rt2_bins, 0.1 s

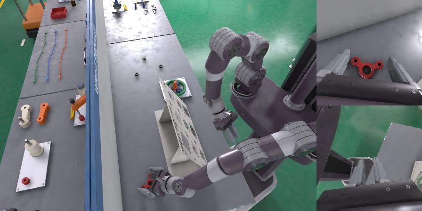R 231 -48 110, -15 69 -71, 98 22 1, 24. L 664 -123 28, 41 -68 -61, -85 -52 1, 94. Base. Camera 761 213 974, -30 -56 -77, -85 52 -4

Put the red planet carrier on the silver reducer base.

0 128 128 128 128 128 128 190 128 128 126 128 128 128 0 128 128 128
